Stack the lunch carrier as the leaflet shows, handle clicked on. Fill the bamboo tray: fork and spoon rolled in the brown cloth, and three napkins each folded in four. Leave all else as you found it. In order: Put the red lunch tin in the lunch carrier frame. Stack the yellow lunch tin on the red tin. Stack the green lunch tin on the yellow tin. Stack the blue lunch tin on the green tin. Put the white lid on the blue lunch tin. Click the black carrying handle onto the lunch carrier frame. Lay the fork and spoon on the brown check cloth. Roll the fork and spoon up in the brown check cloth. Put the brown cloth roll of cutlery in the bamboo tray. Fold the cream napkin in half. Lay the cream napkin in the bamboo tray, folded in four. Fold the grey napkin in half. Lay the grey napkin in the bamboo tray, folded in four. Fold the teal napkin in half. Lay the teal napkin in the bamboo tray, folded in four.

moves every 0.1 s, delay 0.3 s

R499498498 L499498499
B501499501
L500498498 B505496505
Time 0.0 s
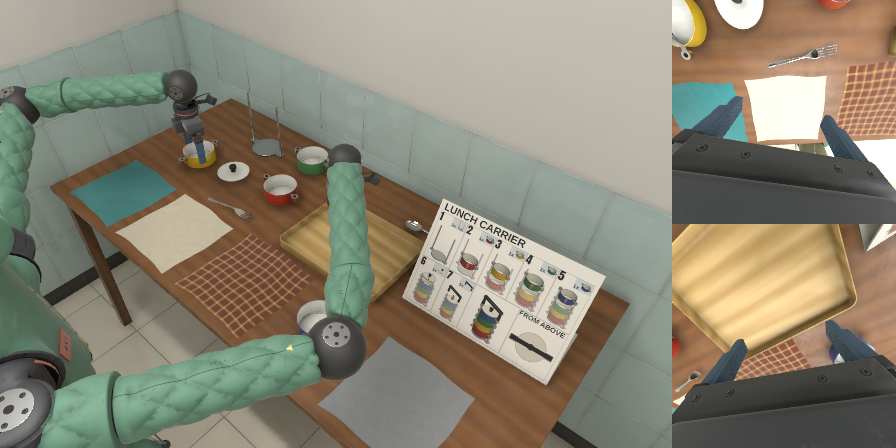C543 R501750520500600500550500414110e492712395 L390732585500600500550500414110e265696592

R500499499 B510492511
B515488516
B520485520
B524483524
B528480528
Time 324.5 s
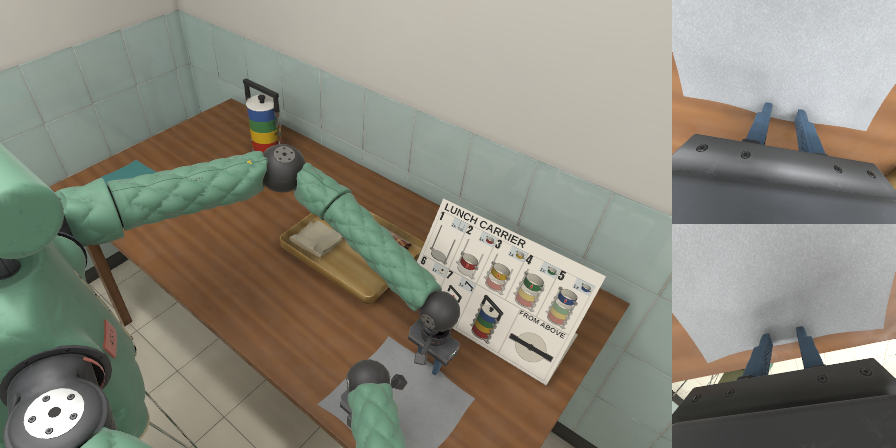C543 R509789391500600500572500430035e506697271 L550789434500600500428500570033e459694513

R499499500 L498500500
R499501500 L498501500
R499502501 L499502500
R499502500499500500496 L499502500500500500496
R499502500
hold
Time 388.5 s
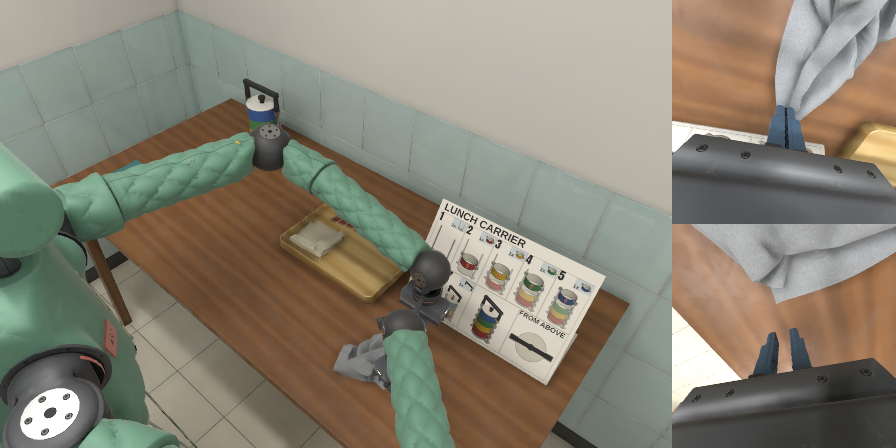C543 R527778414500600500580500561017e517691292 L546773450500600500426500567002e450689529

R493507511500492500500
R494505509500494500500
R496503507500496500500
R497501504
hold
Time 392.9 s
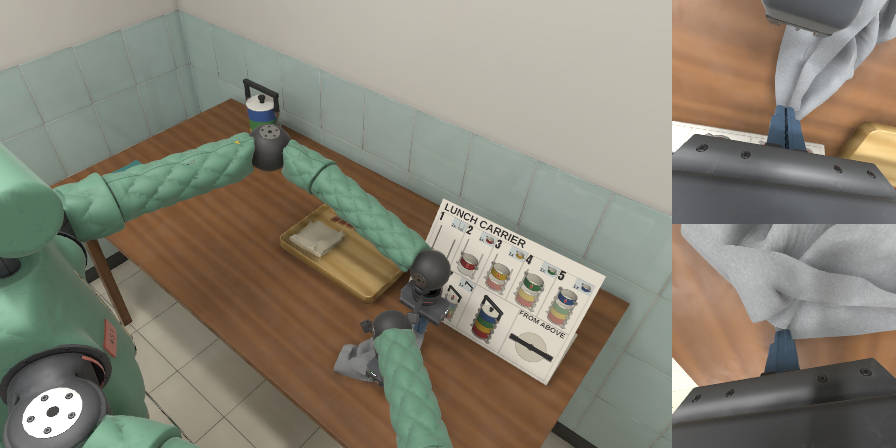C543 R524789422500600500567500574000e520697301 L546773450500600500426500567002e450689529

R498502500500500500497
R499501500
hold
hold
hold
R498502500
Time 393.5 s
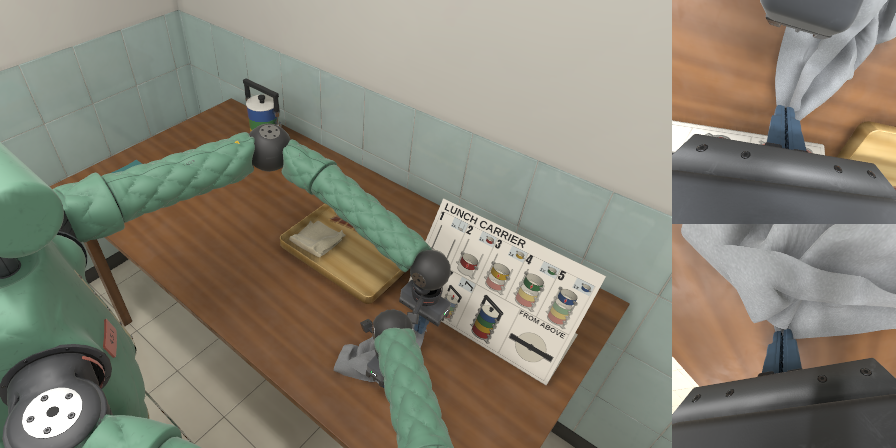C543 R524789422500600500567500574000e520697301 L546773450500600500426500567002e450689529

hold
R498501500
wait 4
R498498500
R498494499
R498490499
R498489500 L498498500
R498493500
hold
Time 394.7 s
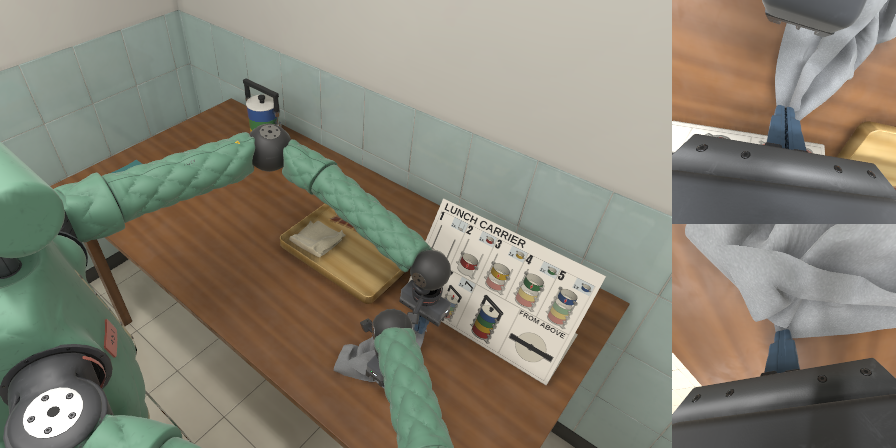C543 R524787422500600500567500574000e520696301 L546773450500600500426500567002e450689529

hold
hold
hold
R501499503500501500516
R503500505500503500531
R503501506500504500500
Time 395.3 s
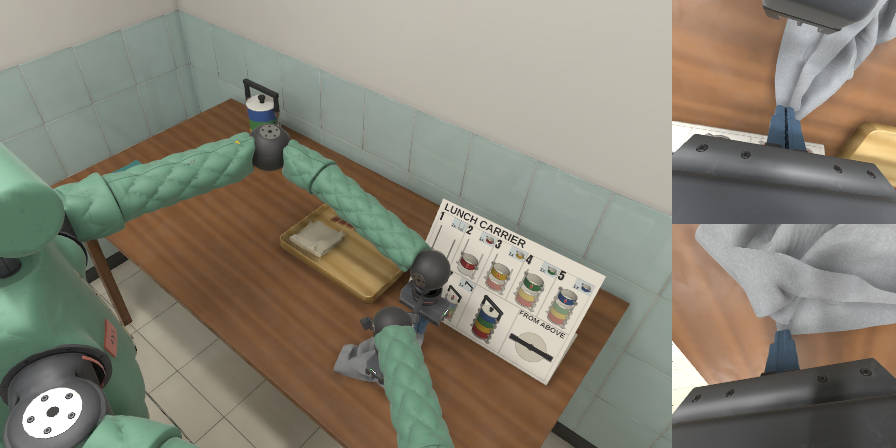C543 R523786421500600500567500574000e520695300 L546773450500600500426500567002e450689529

R503501506500503499500
hold
hold
hold
R499503500
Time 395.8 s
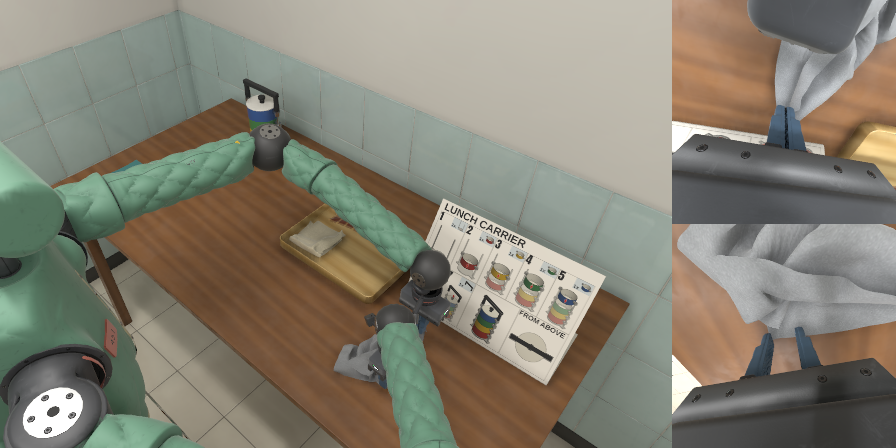C543 R525787424500600500571500571031e521696303 L546773450500600500426500567002e450689529

R499508501
R499506501
hold
hold
hold
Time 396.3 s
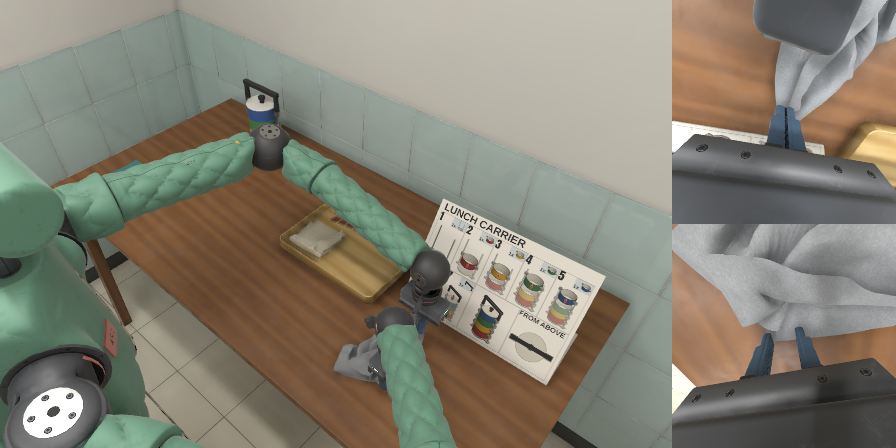C543 R525789424501600500571500571031e521697303 L546773450500600500426500567002e450689529

R499500500
hold
R499501500
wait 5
R499501500500500501500
R499502500500501502500
R499501500500501502500
hold
hold
hold
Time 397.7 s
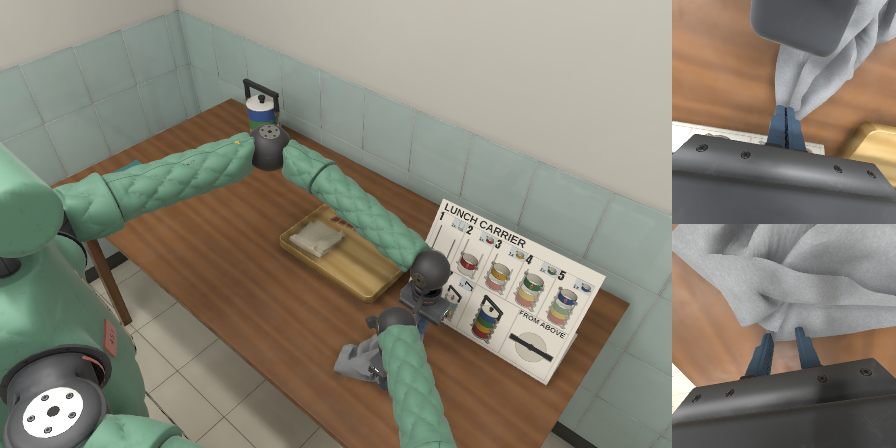C543 R525789424498600500571501570031e521698303 L546773450500600500426500567002e450689529

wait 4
R499502500499500500496
hold
R499501500
R498501500500500500496
hold
hold
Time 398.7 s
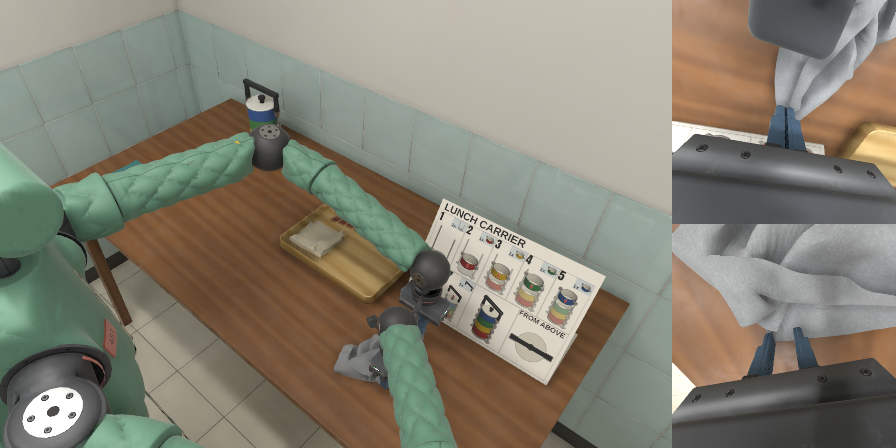C543 R526789424498600500571501570027e521698303 L546773450500600500426500567002e450689529

R498501499499500501496
hold
R498502500
R498502500500500500500
hold
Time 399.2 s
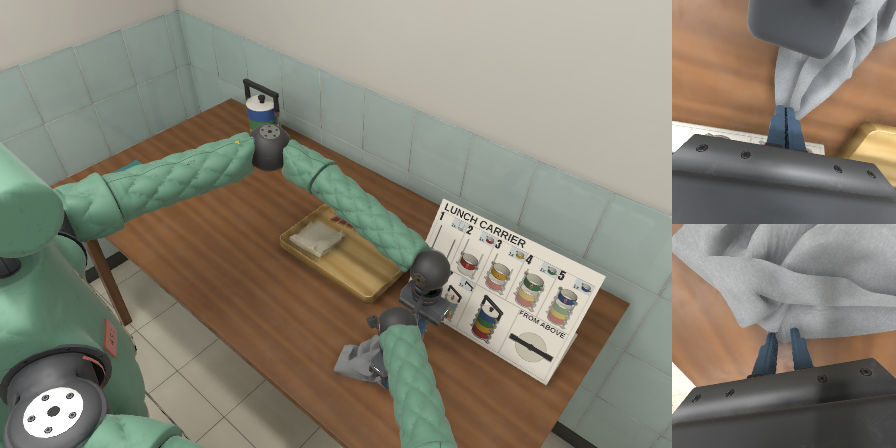C543 R526789424498600500571501570019e521698303 L546773450500600500426500567002e450689529

R498501500
hold
hold
R498502500
hold
hold
R498501500
hold
R498502500
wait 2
R498501500
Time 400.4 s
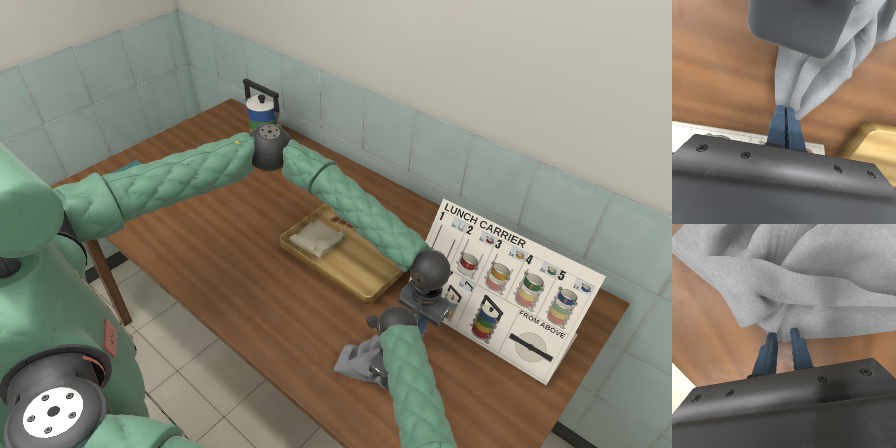C543 R526789424499600500571501570019e521698303 L546773450500600500426500567002e450689529

hold
R498502500
hold
hold
R498501500
hold
hold
R498502500
hold
hold
R498501500
hold
R498502500
hold
hold
R498501500
hold
R498502500
hold
hold
R498501500
hold
R498502500
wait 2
R498501500
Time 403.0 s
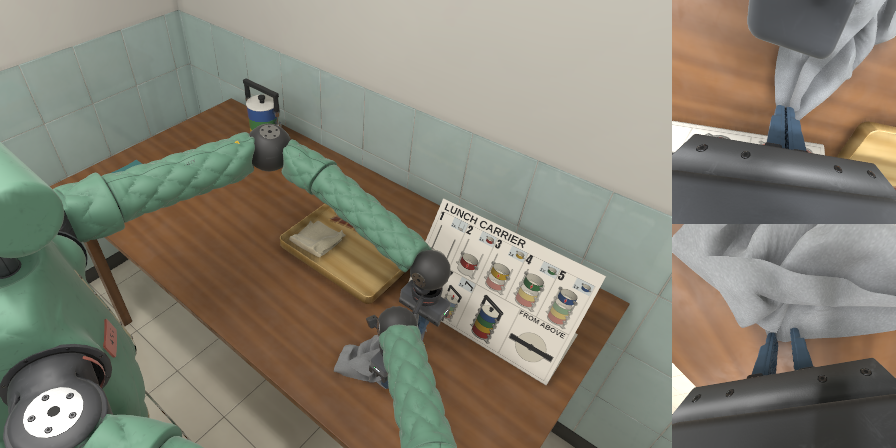C543 R526789424499600500571501570019e521698303 L546773450500600500426500567002e450689529

hold
R498502500
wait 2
R498501500
hold
R498502500
R498502500500500500496
hold
R498501500
R498501500499500501497
R498502500
hold
